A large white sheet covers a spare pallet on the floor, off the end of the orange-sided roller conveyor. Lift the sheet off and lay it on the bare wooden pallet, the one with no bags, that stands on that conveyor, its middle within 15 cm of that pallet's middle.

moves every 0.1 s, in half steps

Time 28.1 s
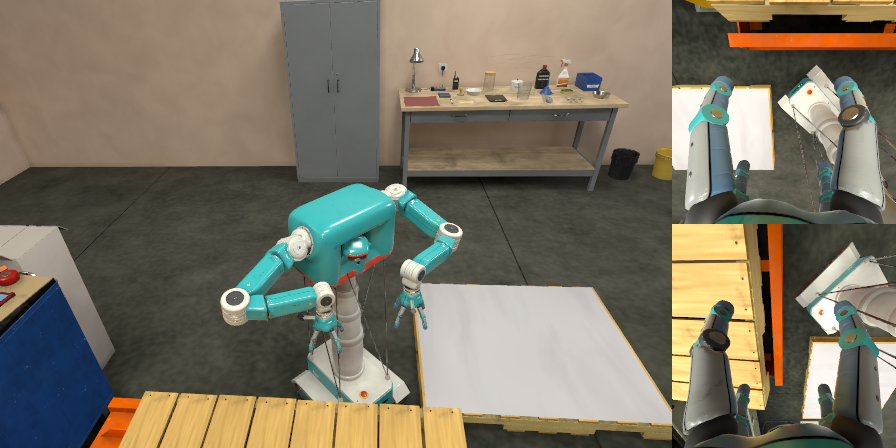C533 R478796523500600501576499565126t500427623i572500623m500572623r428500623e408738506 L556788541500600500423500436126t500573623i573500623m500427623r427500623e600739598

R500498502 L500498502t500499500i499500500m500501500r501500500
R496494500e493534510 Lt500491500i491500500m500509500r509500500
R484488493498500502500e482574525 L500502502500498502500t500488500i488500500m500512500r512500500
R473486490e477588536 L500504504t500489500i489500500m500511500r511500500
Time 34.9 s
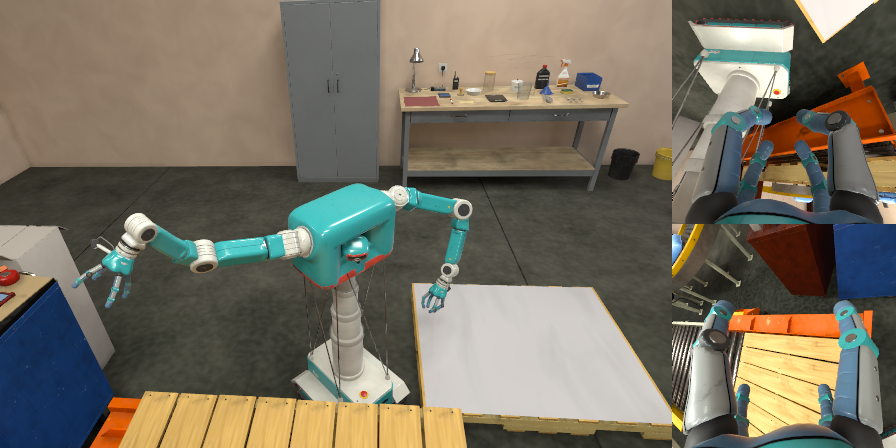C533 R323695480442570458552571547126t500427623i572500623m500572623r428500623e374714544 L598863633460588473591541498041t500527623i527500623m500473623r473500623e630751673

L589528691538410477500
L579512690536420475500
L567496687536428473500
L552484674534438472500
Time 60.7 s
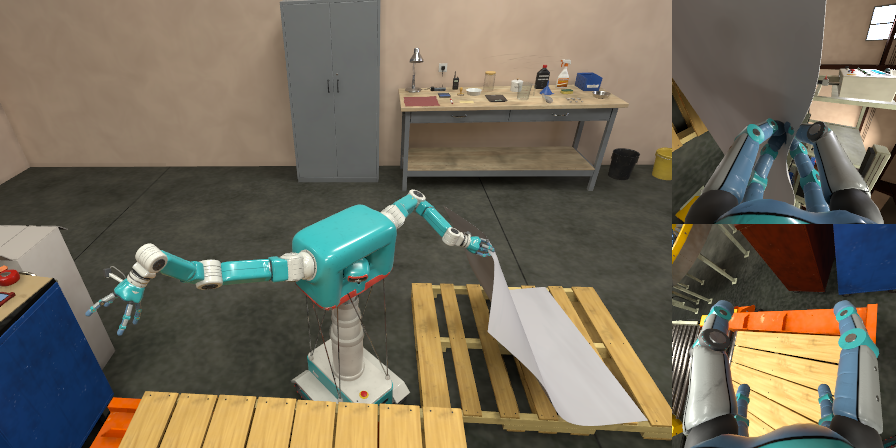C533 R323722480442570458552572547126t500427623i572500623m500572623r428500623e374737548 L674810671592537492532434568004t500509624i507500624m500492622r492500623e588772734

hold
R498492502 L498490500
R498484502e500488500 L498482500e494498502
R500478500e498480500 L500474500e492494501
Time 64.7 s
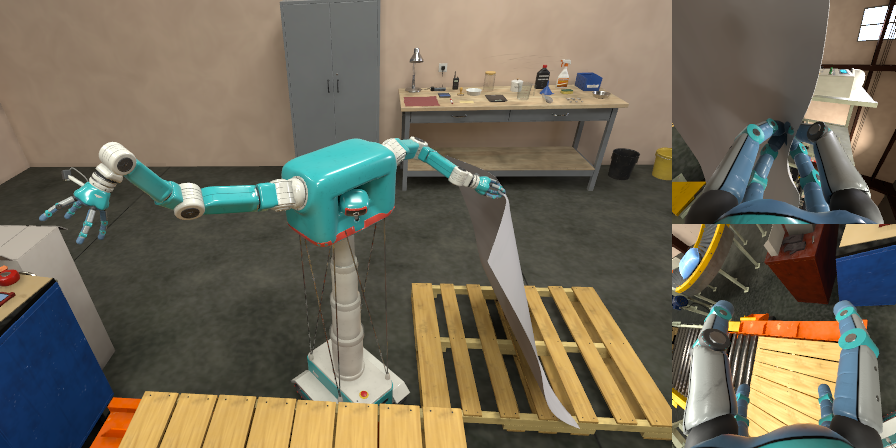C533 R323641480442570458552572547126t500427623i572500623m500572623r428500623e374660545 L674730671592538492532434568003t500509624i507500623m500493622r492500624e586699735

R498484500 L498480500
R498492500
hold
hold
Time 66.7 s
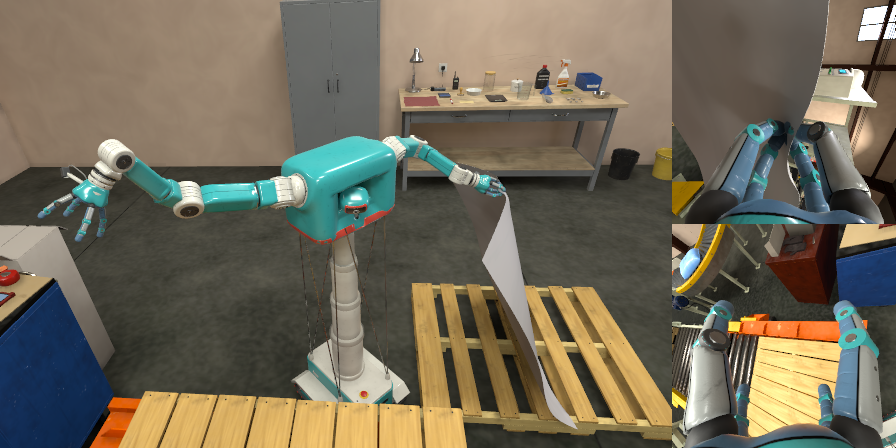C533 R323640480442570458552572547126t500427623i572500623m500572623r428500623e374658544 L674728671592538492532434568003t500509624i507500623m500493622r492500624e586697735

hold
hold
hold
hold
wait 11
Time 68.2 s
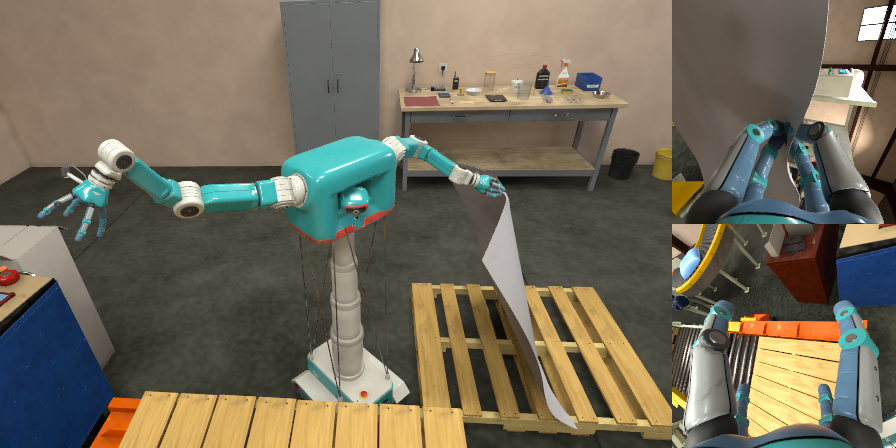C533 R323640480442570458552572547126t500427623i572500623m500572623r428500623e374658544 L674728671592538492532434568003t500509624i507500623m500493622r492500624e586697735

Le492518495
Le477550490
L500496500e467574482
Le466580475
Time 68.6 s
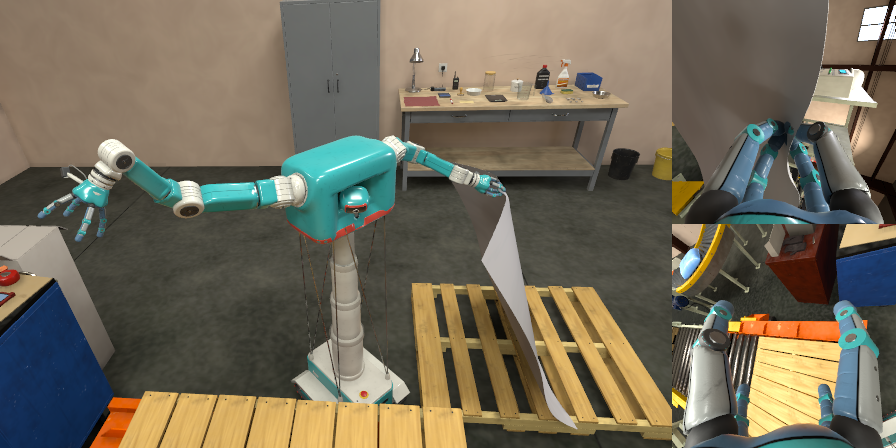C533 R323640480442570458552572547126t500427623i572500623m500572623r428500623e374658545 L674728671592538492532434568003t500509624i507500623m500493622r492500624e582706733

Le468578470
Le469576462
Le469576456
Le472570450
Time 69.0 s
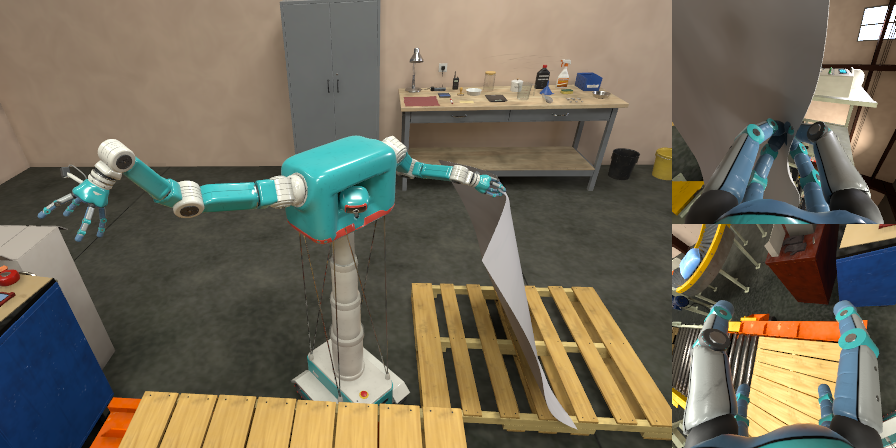C533 R323640480442570458552572547126t500427623i572500623m500572623r428500623e374658545 L675728671592538492533434568003t500509624i507500623m500493622r492500624e575723725

L498496502e474568444
Le476564438
Le479560432
L502490498500500496500e487548435
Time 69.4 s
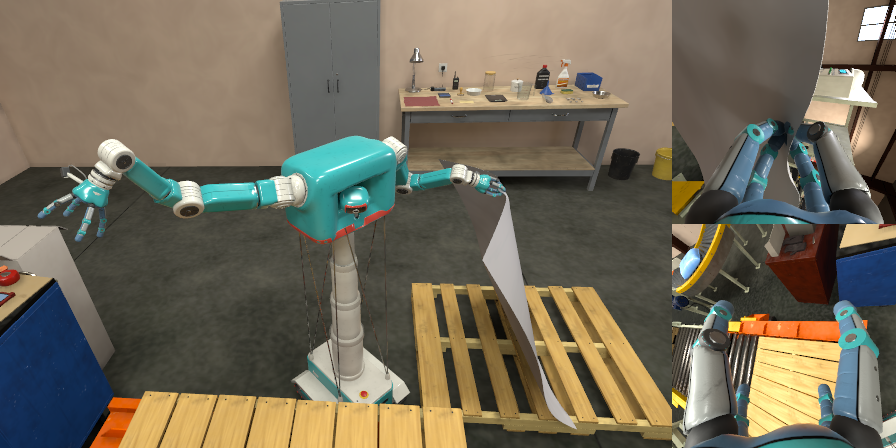C533 R323640480442570458552572547126t500427623i572500623m500572623r428500623e374658545 L674728671592538492533434568003t500509624i507500623m500493622r492500624e570737712

L513470493499500492500e509524459
L523446486499502490500e535502481
L536422479499504486500e555488488
L544406475497504482500
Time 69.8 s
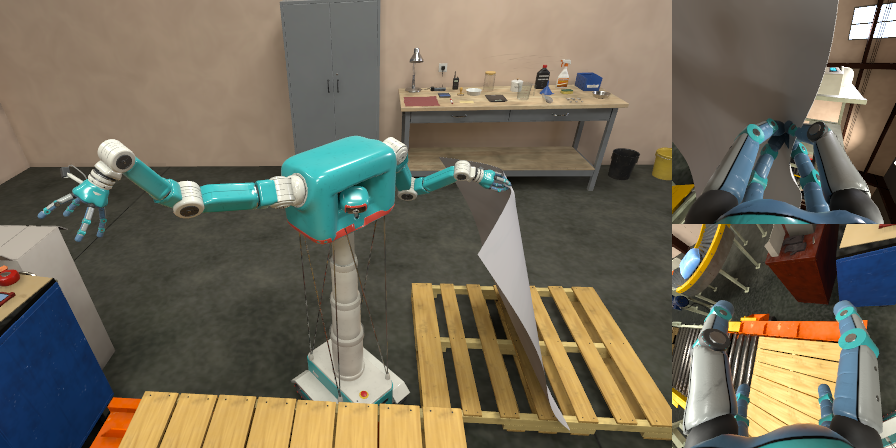C533 R323640480442570458552572547126t500427623i572500623m500572623r428500623e374658545 L679718668594531491529433568003t500509624i507500623m500493622r492500624e577739706

L546398473497504480500
L544400473497504480500
L546400473498504478500e568472477
L546400473498504478500e566472475
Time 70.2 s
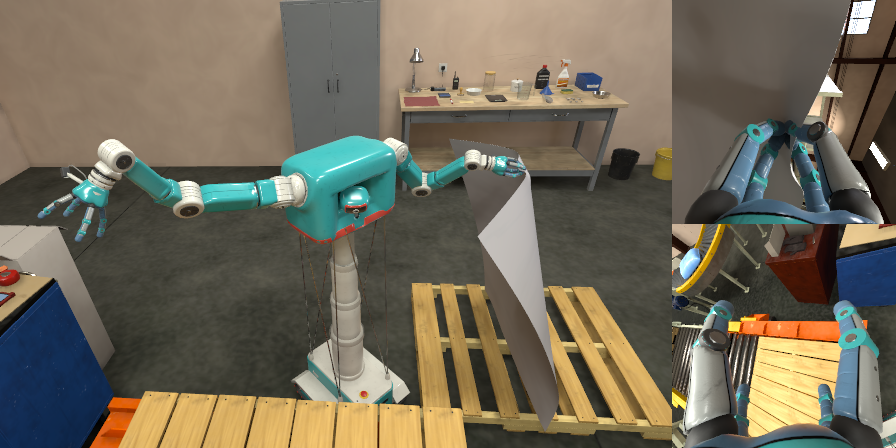C533 R323640480442570458552572547126t500427623i572500623m500572623r428500623e374658545 L690697662598517487521431569003t500509624i507500623m500493622r492500624e592732702

L544400473497504480500e564466475
L542400473497504480500e562460474
L540398471497506480500e558458474
L534398468497506480500e556456472
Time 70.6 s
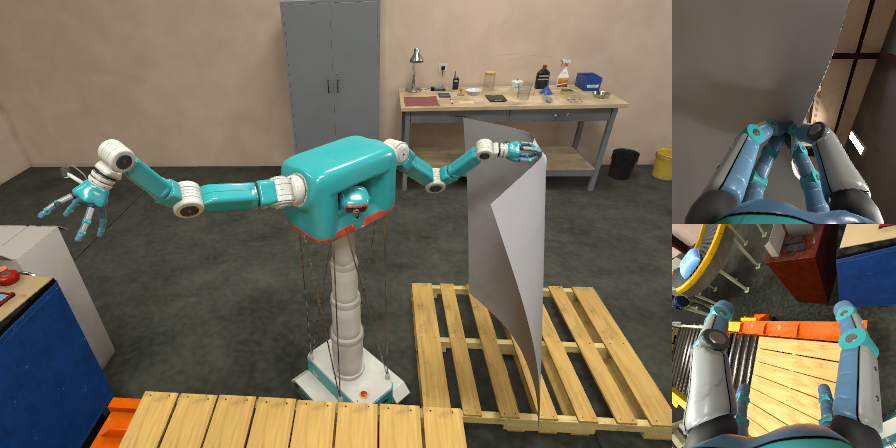C533 R323640480442570458552572547126t500427623i572500623m500572623r428500623e374658545 L700676655599503483514429570003t500510624i507500623m500493622r492500624e606724697

L526396468497504482500e552456472
L521394465497504482500e550452470
L513398463495506484500e544452473
L505396462495508484500e542448471
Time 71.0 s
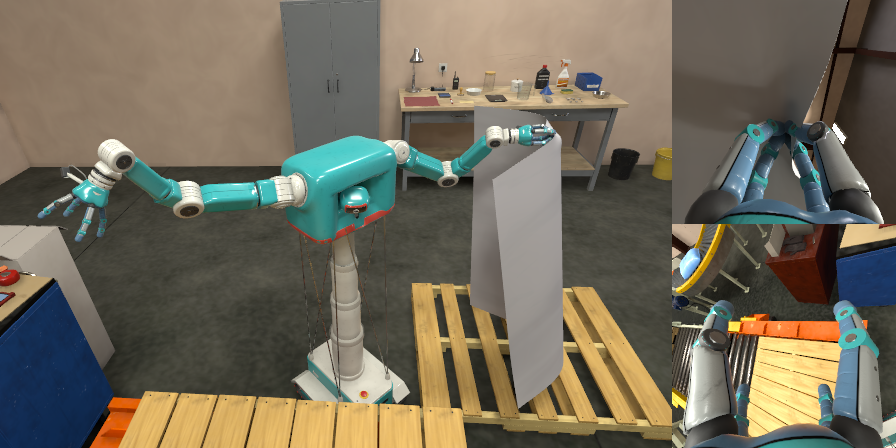C533 R323640480442570458552572547126t500427623i572500623m500572623r428500623e374658545 L705654647597490480508430571003t500510624i507500623m500494622r492500624e617713690

L499396460495510484500e538448471
L493396457495510486500m500535464e536444471
L487396455497510486500e532446468
L483398455497508488500
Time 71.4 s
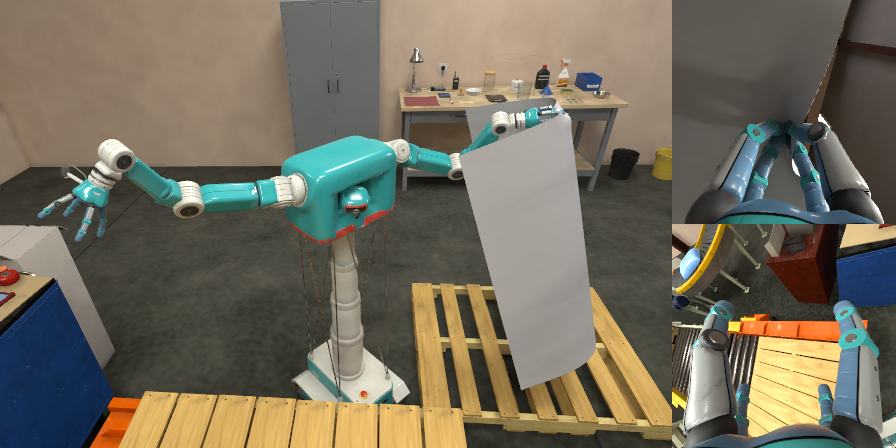C533 R323640480442570458552572547126t500427623i572500623m500572623r428500623e374658545 L704632638594480474506432573002t500510624i507500624m500494622r492500623e625701683

L481398455495508488500
L481398457495508488500
L481398457495508486500
L483400457495510486500e517442455
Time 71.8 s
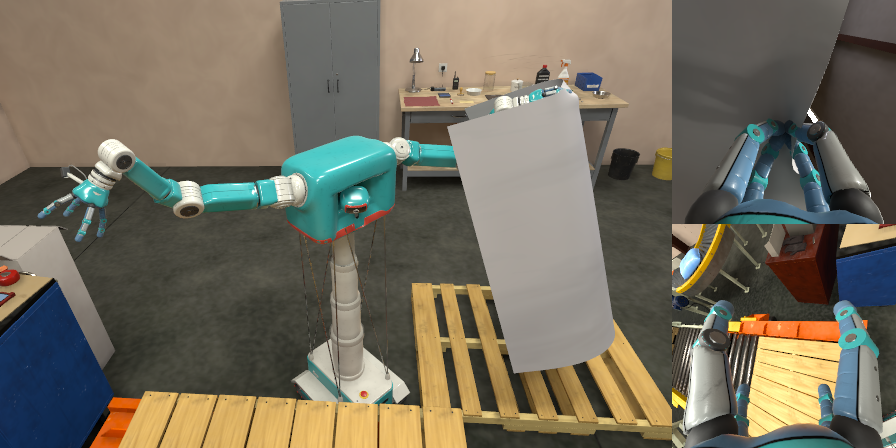C533 R323640480442570458552572547126t500427623i572500623m500572623r428500623e374658545 L700610627591471469504434575002t500510624i507500624m500494621r492500623e631687675

L483400457497510488500e514442451
L481398455497508488500
L481398455495508488500
L481400455495508488500
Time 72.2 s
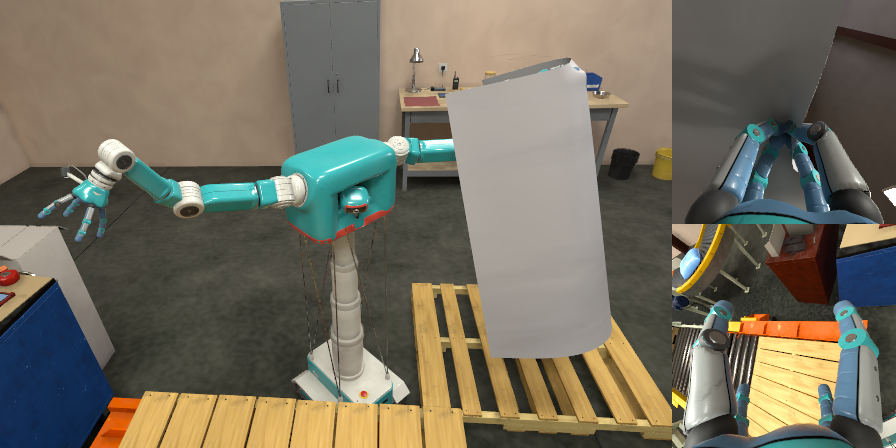C533 R323640480442570458552572547126t500427623i572500623m500572623r428500623e374658545 L696588617586463464504436576002t500510624i507500624m500495621r492500623e633672664

L479400454495510486500
L478404450495510486500
L470410442495510484500e488442439
L463418435495512484500e484452439
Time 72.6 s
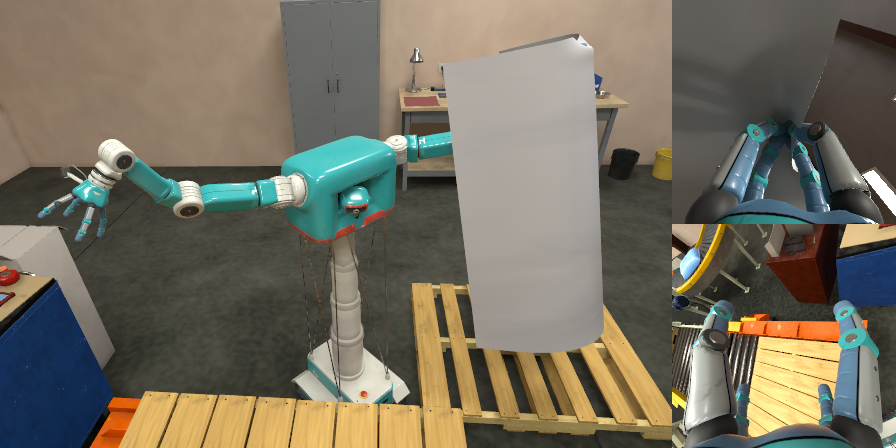C533 R323640480442570458552572547126t500427623i572500623m500572623r428500623e374658545 L691568606579454460503438578001t500510624i507500624m500495621r492500623e631658653

L455428429495518488500e482454445
L451436426495522492500e479456452
L445448422494524494500e478466450
L439460421494526494500
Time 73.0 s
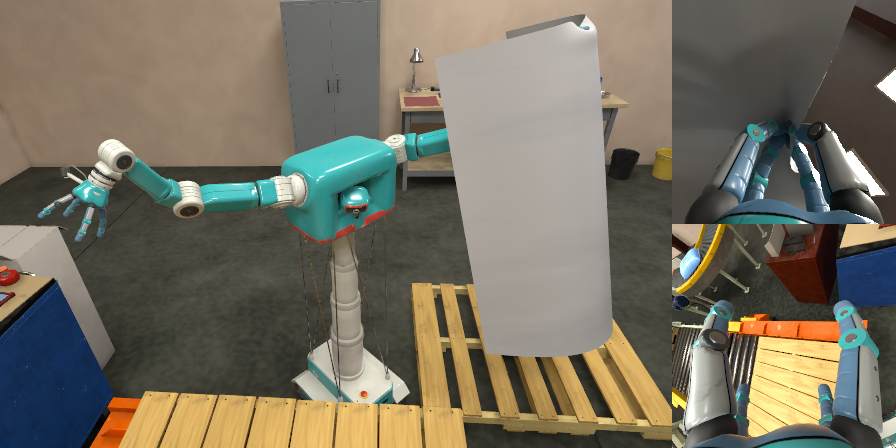C533 R323640480442570458552572547126t500427623i572500623m500572623r428500623e374658545 L682555591570448452510440579001t500510624i507500624m500495621r492500623e627648641

L436472417494526494500m500534465
L434480415496526496500
L432484415496526496500
L432484419494526494500
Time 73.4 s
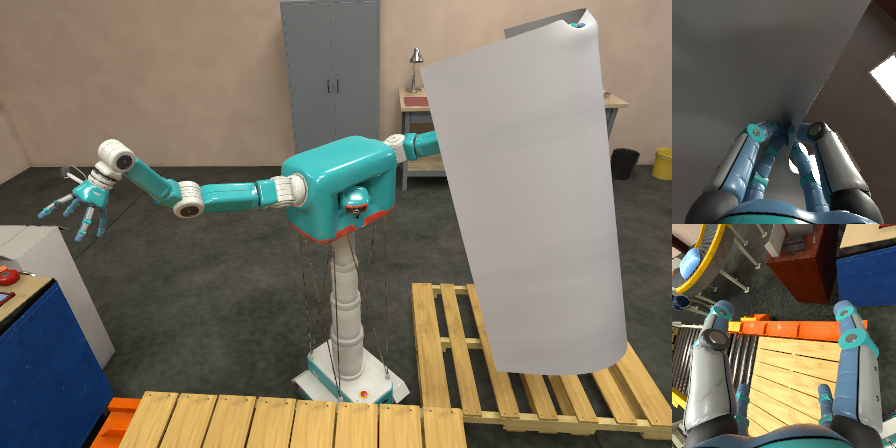C533 R323640480442570458552572547126t500427623i572500623m500572623r428500623e374658545 L667550572558444441524442578001t500509624i508500624m500495621r492500623e622645632

L430486419494528494500
L428486421494528494500e473496454
L423486422494528494500
L421488426494528494500
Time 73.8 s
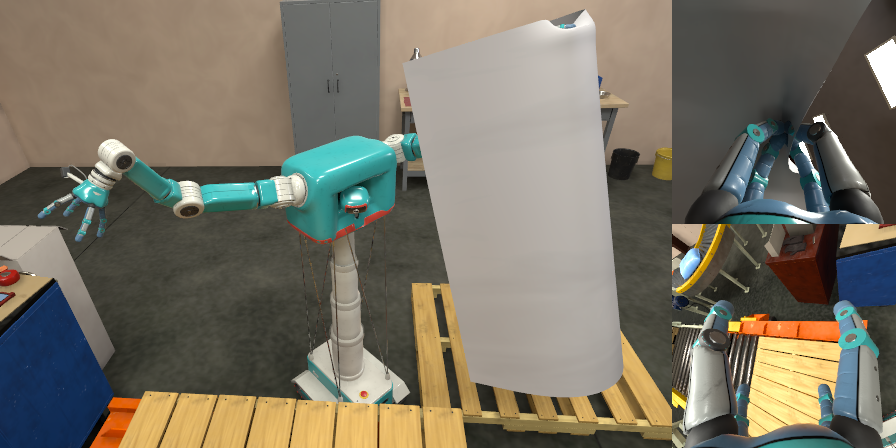C533 R323640480442570458552572547126t500427623i572500623m500572623r428500623e374658545 L649548552541440431539444573001t500509624i508500624m500495621r492500624e616643622

L417490430494528496500
L415492432494528498500
L412492438494528498500
L408492439494528498500i459500457
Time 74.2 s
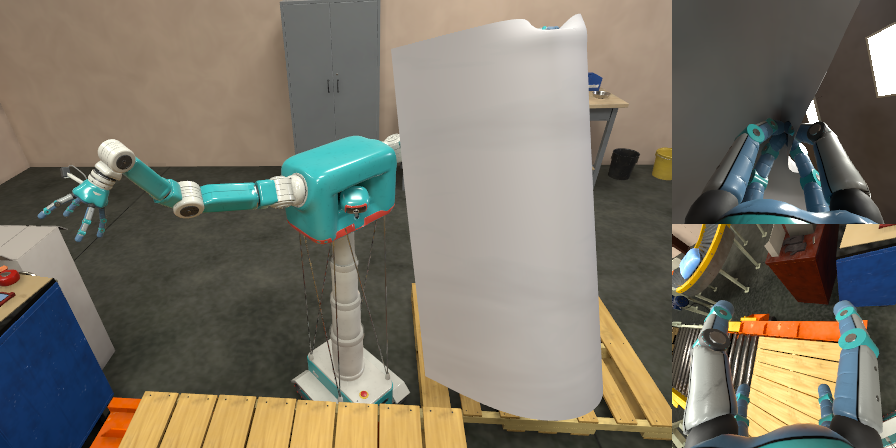C533 R323640480442570458552572547126t500427623i572500623m500572623r428500623e374658545 L630547537524436427553445565001t500509624i508500624m500495621r492500624e610642615

L406494443494528498500e463500461
L404496447494528498500
L403496451494530500500
L401496455494530500500m500534466
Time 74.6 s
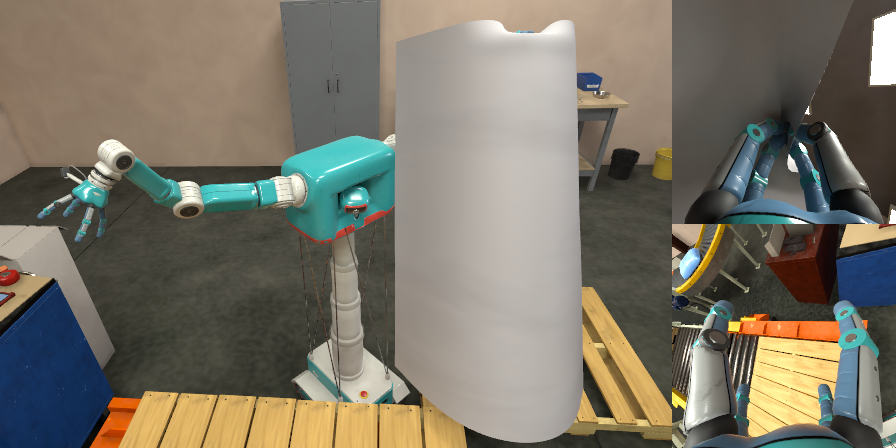C533 R323640480442570458552572547126t500427623i572500623m500572623r428500623e374658545 L609547525508434426566447554001t500509624i508500624m500495621r492500624e602641607

L399498459494528498500
L399498461494528498500
L396498462496528500500
L396500466496526500500
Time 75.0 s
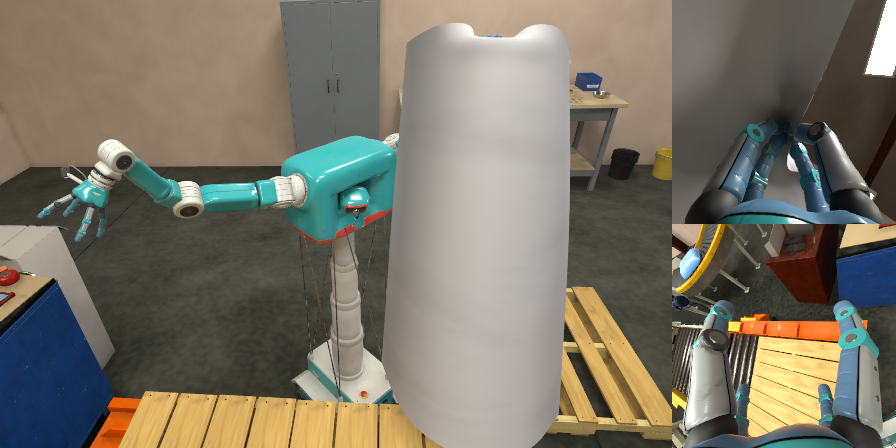C533 R323640480442570458552572547126t500427623i572500623m500572623r428500623e374658545 L587547516492432428576449540001t500509624i508500624m500495621r492500624e595638603

L392500472496526500500
L395500476498524500500
L391500476498524500500
L395500478496524500500
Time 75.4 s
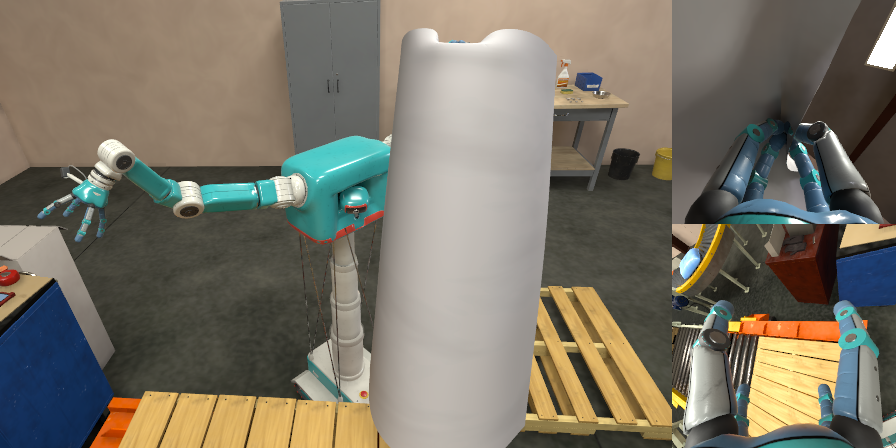C533 R323640480442570458552572547126t500427623i572500623m500572623r428500623e374658545 L563548510479430431582449526001t500509623i508500624m500495620r492500624e585635599

L405500483496522500500
L423500486498520502500
L441500490498514502500
L456496495498510500500
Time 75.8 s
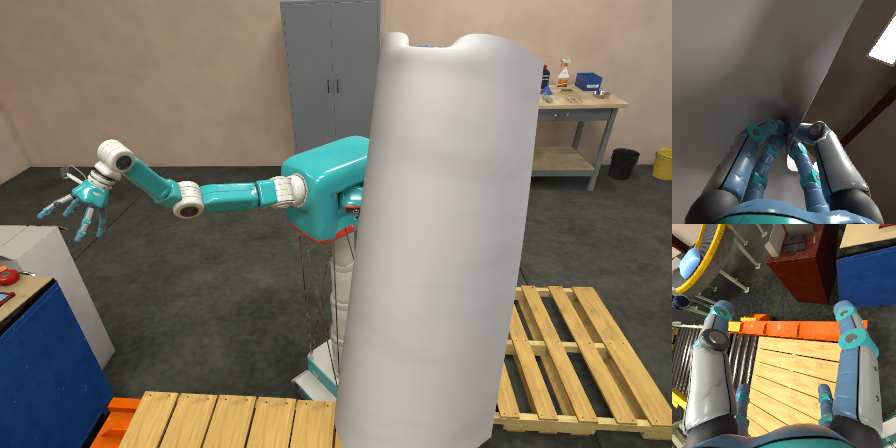C533 R323640480442570458552572547126t500427623i572500623m500572623r428500623e374658545 L547549507470429436585450515001t500509623i509500625m500495620r492500624e576631597

L476496498
L494496502
hold
hold
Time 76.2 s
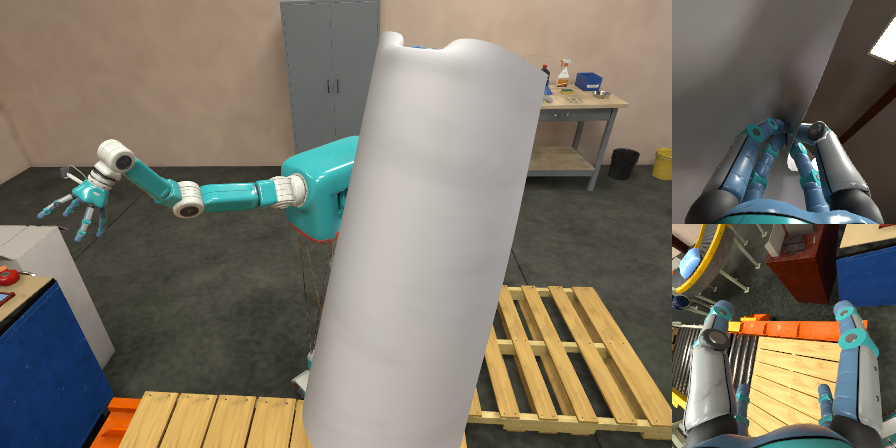C533 R323640480442570458552572547126t500427623i572500623m500572623r428500623e374658545 L543549507468429437585450513001t500509623i509500625m500495620r492500624e574630597

hold
hold
hold
hold
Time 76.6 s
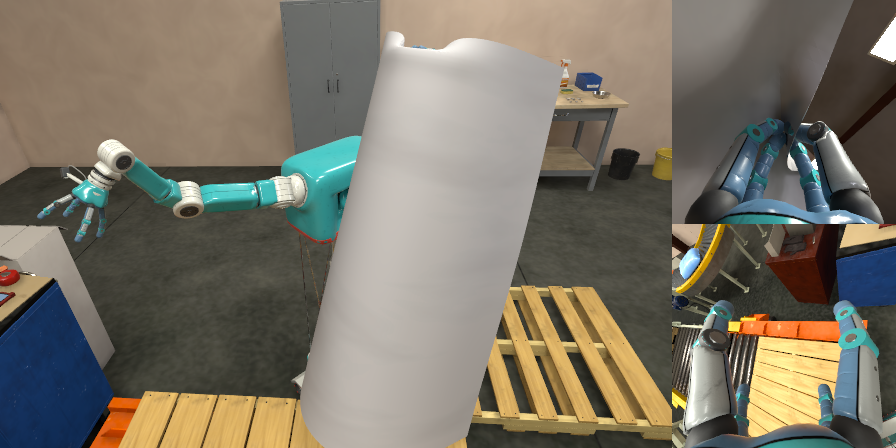C533 R323640480442570458552572547126t500427623i572500623m500572623r428500623e374658545 L543549506468429437585450513001t500509623i509500625m500495620r492500624e574630597

hold
hold
hold
hold
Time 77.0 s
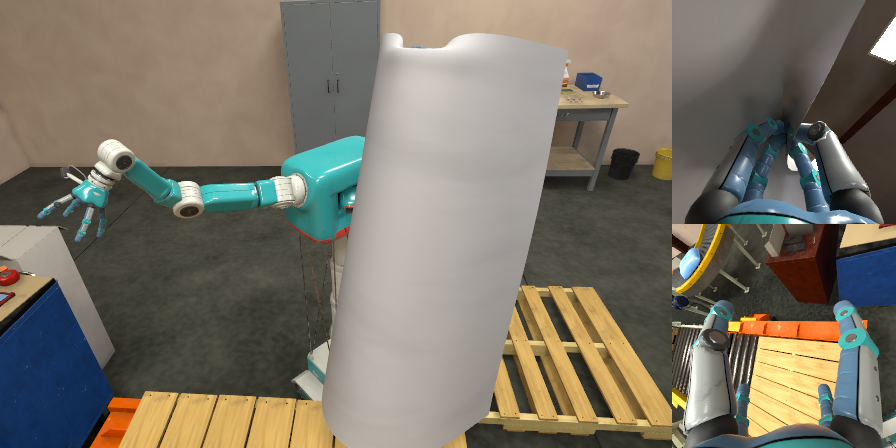C533 R323640480442570458552572547126t500427623i572500623m500572623r428500623e374658545 L543549506468429437585450513001t500509623i509500625m500495620r492500624e574630597

hold
hold
hold
hold
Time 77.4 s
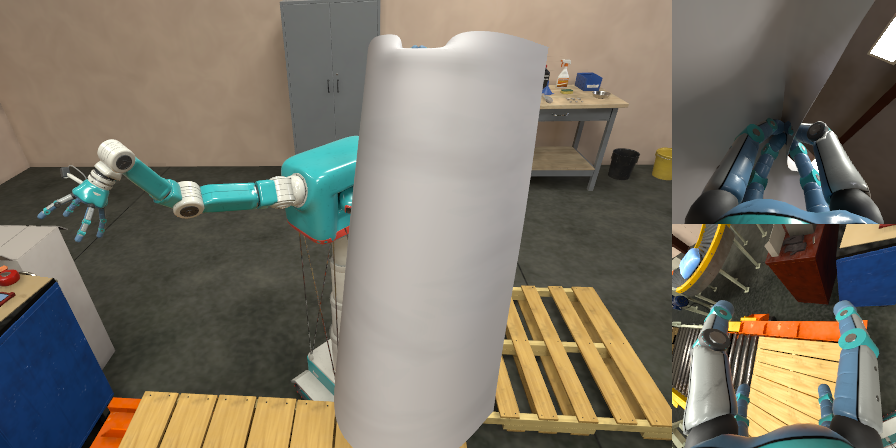C533 R323640480442570458552572547126t500427623i572500623m500572623r428500623e374658545 L543549506468429437585450513001t500509623i509500625m500495620r492500624e574630597

hold
hold
hold
hold
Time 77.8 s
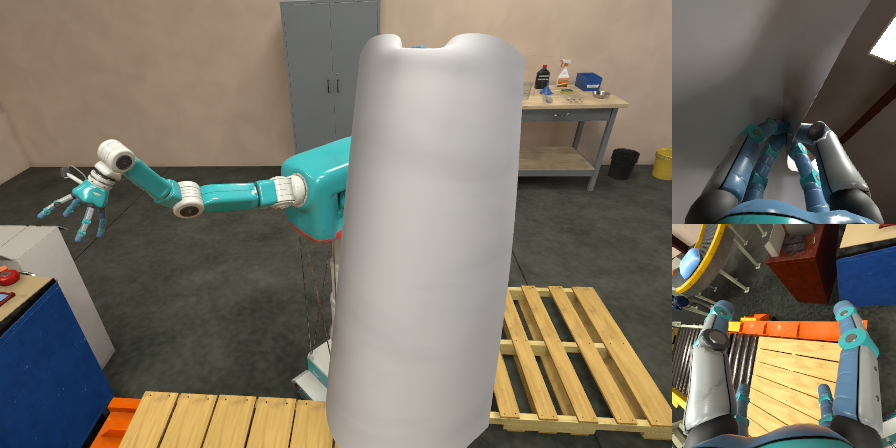C533 R323640480442570458552572547126t500427623i572500623m500572623r428500623e374658545 L543549506468429437585450513001t500509623i509500625m500495620r492500624e574630597

hold
hold
hold
hold
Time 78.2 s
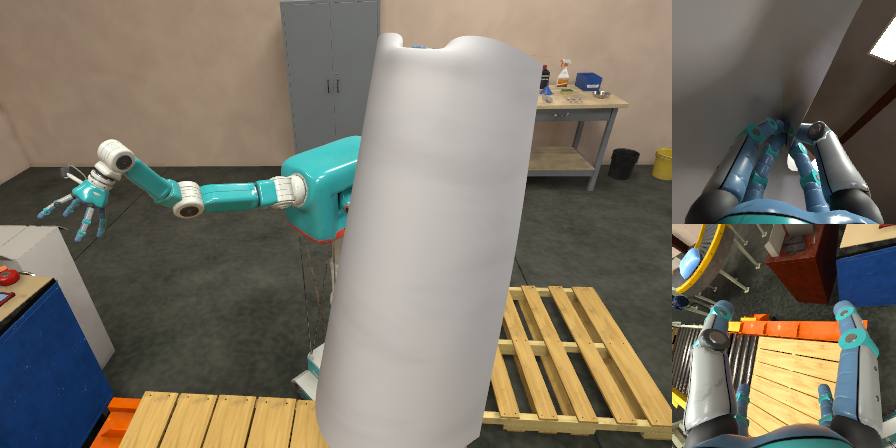C533 R323640480442570458552572547126t500427623i572500623m500572623r428500623e374658545 L543549506468429437585450513001t500509623i509500625m500495620r492500624e574630597

hold
hold
hold
hold
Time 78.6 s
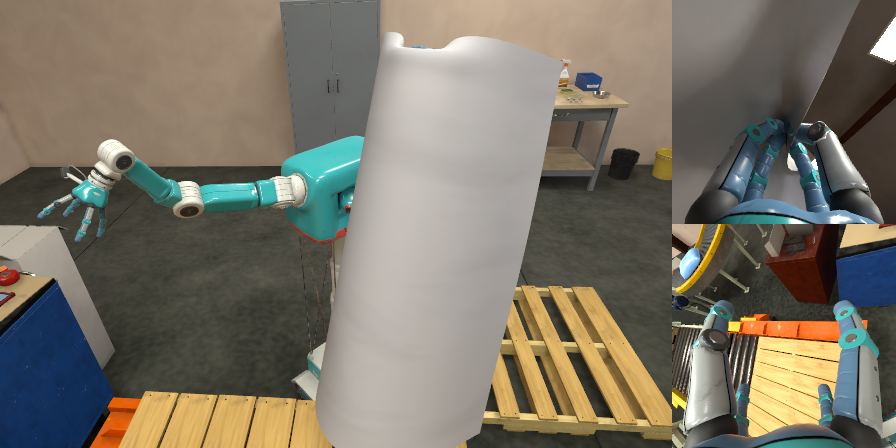C533 R323640480442570458552572547126t500427623i572500623m500572623r428500623e374658545 L543549506468429437585450513001t500509623i509500625m500495620r492500624e574630597

hold
hold
hold
hold
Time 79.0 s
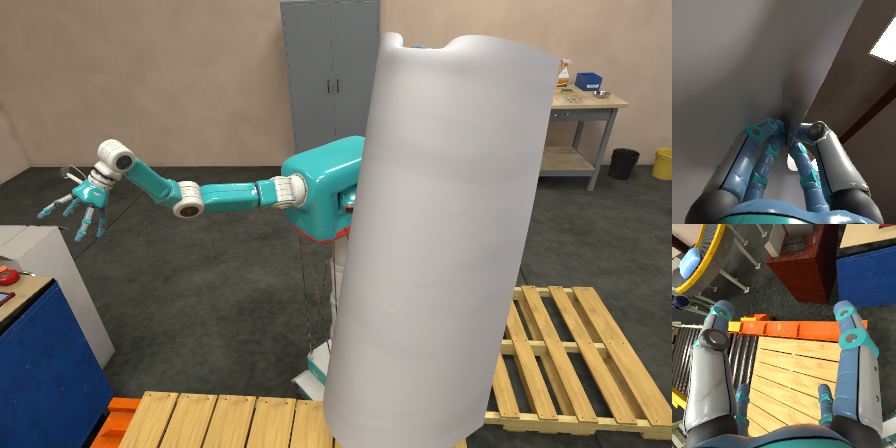C533 R323640480442570458552572547126t500427623i572500623m500572623r428500623e374658545 L543549506468429437585450513001t500509623i509500625m500495620r492500624e574630597

hold
hold
hold
hold
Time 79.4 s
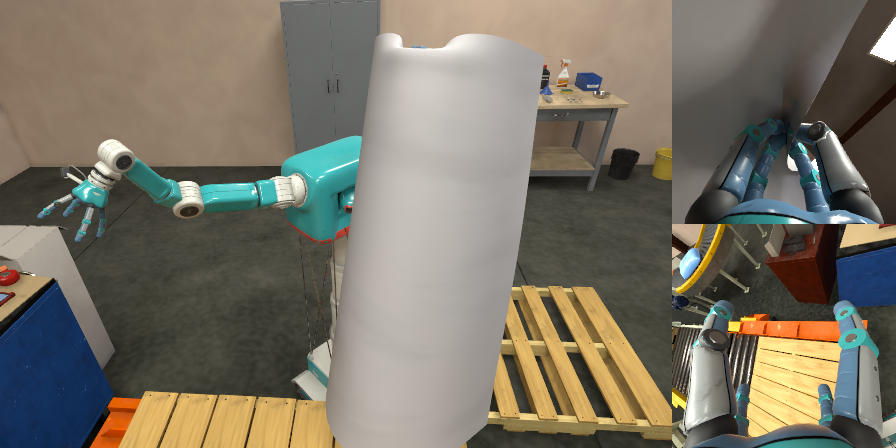C533 R323640480442570458552572547126t500427623i572500623m500572623r428500623e374658545 L543549506468429437585450513001t500509623i509500625m500495620r492500624e574630597

hold
hold
hold
hold
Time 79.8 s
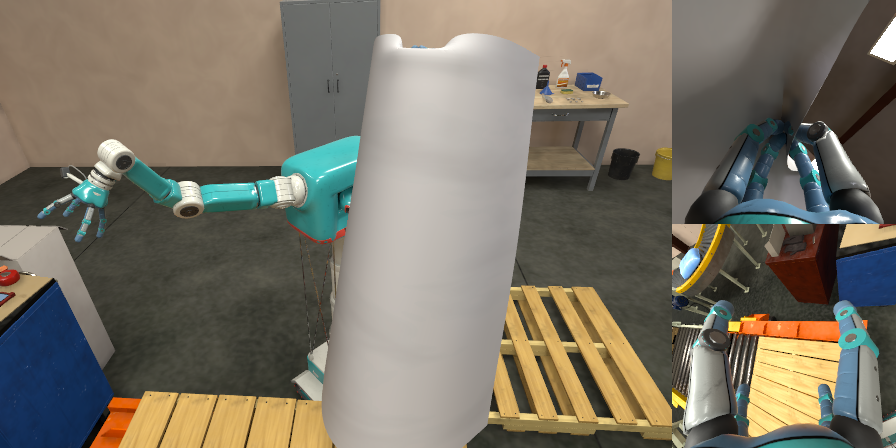C533 R323640480442570458552572547126t500427623i572500623m500572623r428500623e374658545 L543549506468429437585450513001t500509623i509500625m500495620r492500624e574630597

hold
hold
hold
hold
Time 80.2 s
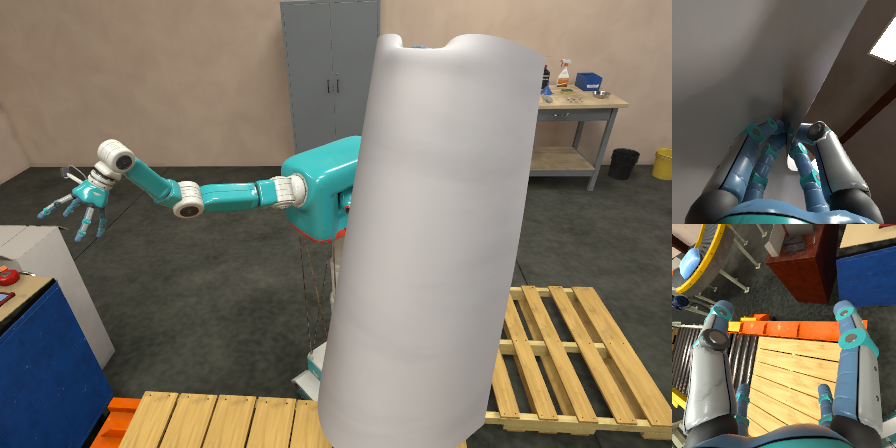C533 R323640480442570458552572547126t500427623i572500623m500572623r428500623e374658545 L543549506468429437585450513001t500509623i509500625m500495620r492500624e574630597

hold
hold
hold
hold
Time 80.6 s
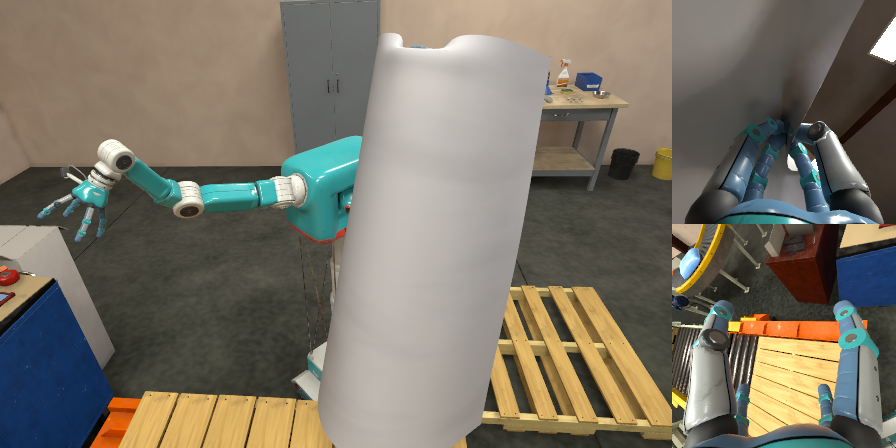C533 R323640480442570458552572547126t500427623i572500623m500572623r428500623e374658545 L543549506468429437585450513001t500509623i509500625m500495620r492500624e574630597

hold
hold
hold
hold
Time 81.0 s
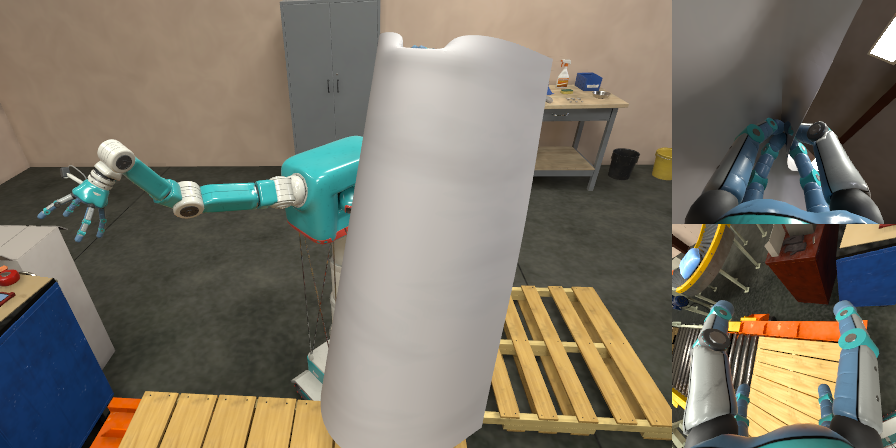C533 R323640480442570458552572547126t500427623i572500623m500572623r428500623e374658545 L543549506468429437585450513001t500509623i509500625m500495620r492500624e574630597

hold
hold
hold
hold
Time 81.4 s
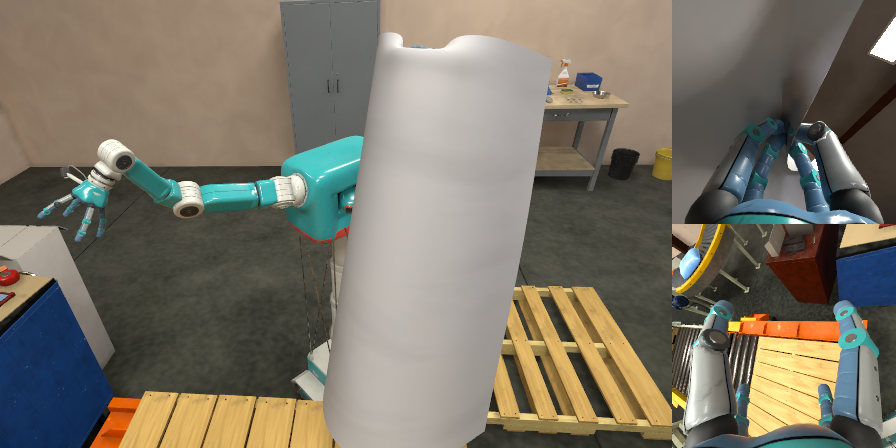C533 R323640480442570458552572547126t500427623i572500623m500572623r428500623e374658545 L543549506468429437585450513001t500509623i509500625m500495620r492500624e574630597

hold
hold
hold
hold
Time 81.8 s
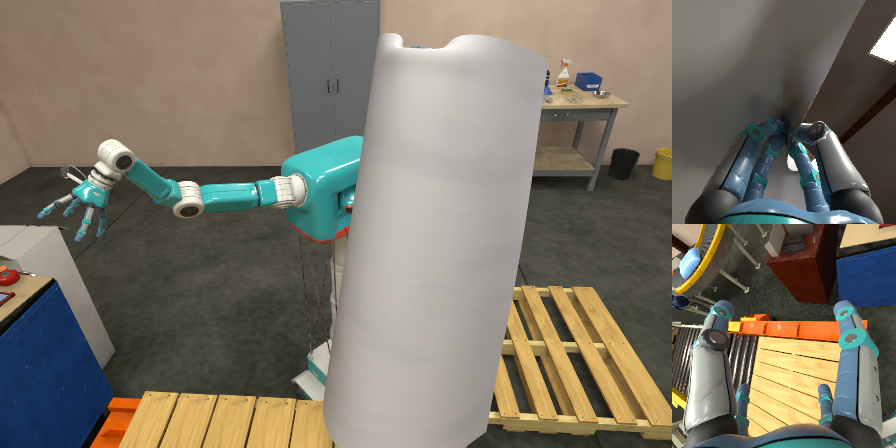C533 R323640480442570458552572547126t500427623i572500623m500572623r428500623e374658545 L543549506468429437585450513001t500509623i509500625m500495620r492500624e574630597

hold
hold
hold
hold
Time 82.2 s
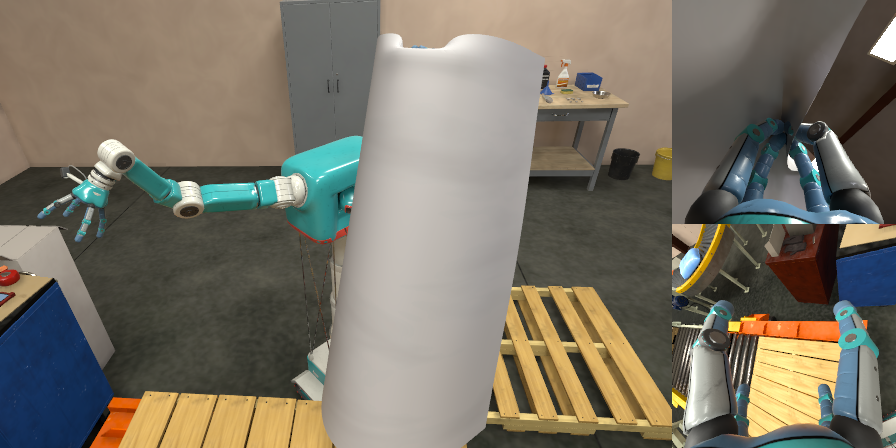C533 R323640480442570458552572547126t500427623i572500623m500572623r428500623e374658545 L543549506468429437585450513001t500509623i509500625m500495620r492500624e574630597

hold
hold
hold
hold
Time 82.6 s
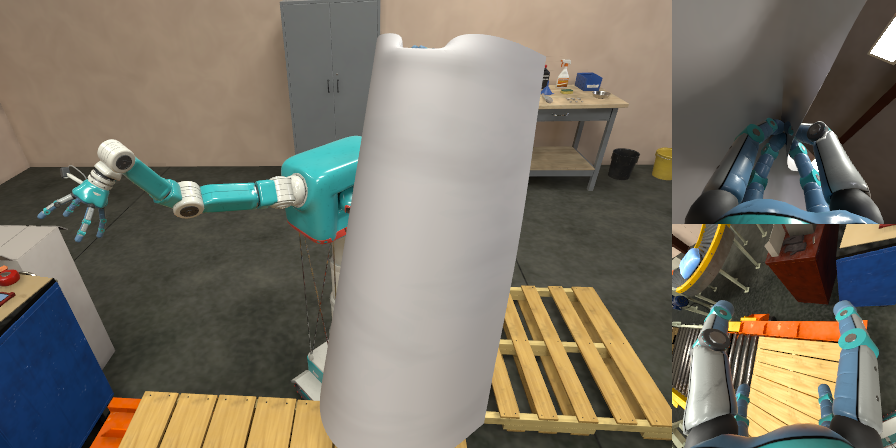C533 R323640480442570458552572547126t500427623i572500623m500572623r428500623e374658545 L543549506468429437585450513001t500509623i509500625m500495620r492500624e574630597

hold
hold
hold
hold
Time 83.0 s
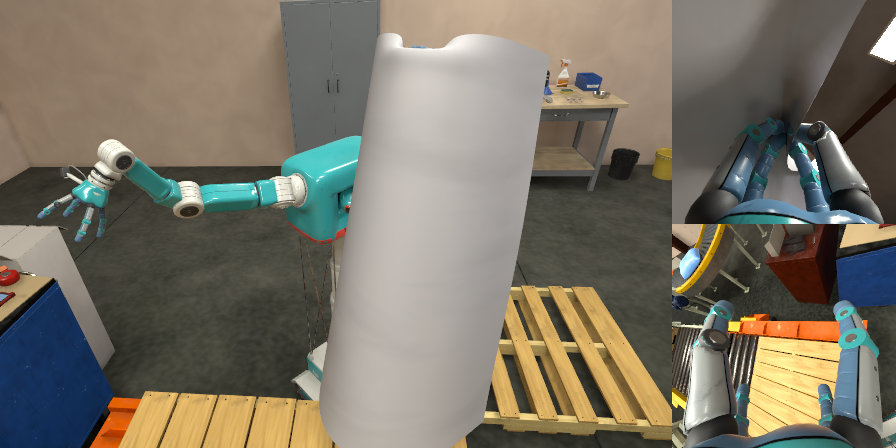C533 R323640480442570458552572547126t500427623i572500623m500572623r428500623e374658545 L543549506468429437585450513001t500509623i509500625m500495620r492500624e574630597

hold
hold
hold
hold
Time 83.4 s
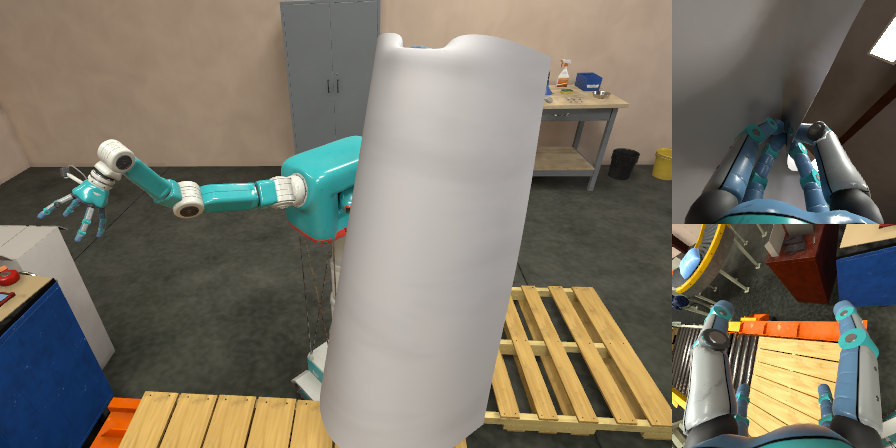C533 R323640480442570458552572547126t500427623i572500623m500572623r428500623e374658545 L543549506468429437585450513001t500509623i509500625m500495620r492500624e574630597

hold
hold
hold
hold
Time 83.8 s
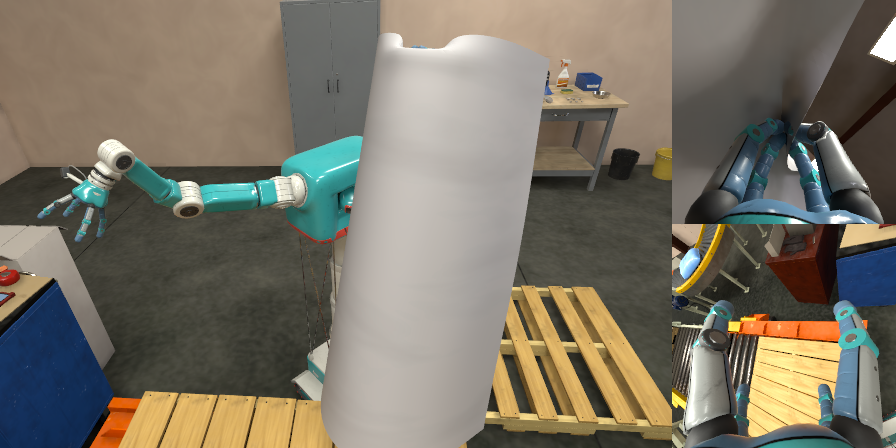C533 R323640480442570458552572547126t500427623i572500623m500572623r428500623e374658545 L543549506468429437585450513001t500509623i509500625m500495620r492500624e574630597

hold
hold
hold
hold
hold
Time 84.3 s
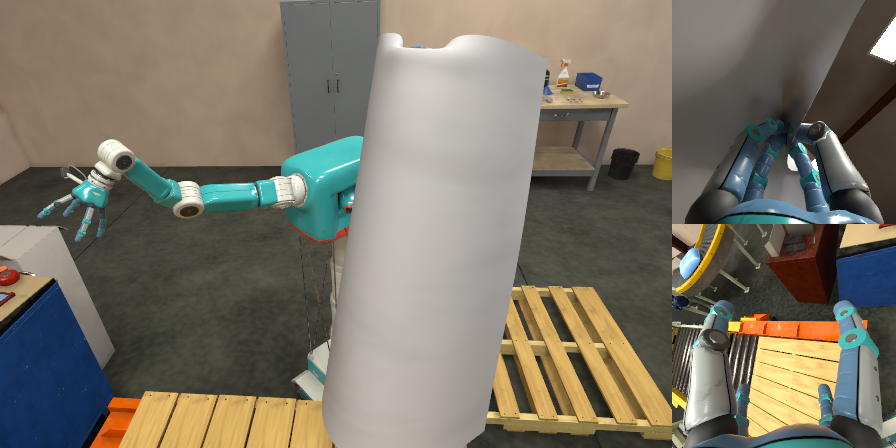C533 R323640480442570458552572547126t500427623i572500623m500572623r428500623e374658545 L543549506468429437585450513001t500509623i509500625m500495620r492500624e574630597

Le504490506
hold
Le501486510
hold
